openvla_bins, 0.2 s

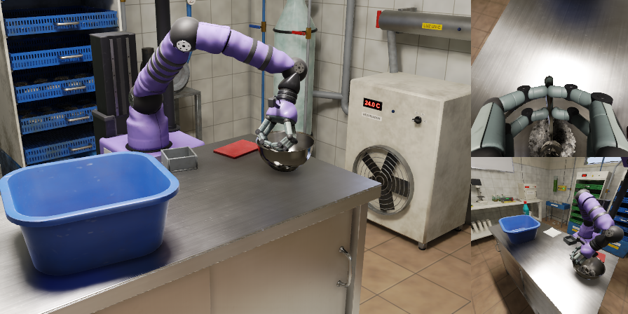R 107 -19 1586, -27 95 -12, -85 -18 50, 0, tips 18 -9 129, 18 5 128, -18 10 131, -18 -9 130. Camera 619, -1 -94 -35

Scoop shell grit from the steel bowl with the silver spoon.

128 128 127 128 128 128 0 128 128 128 128 128 128 128 128 128 128 128 128
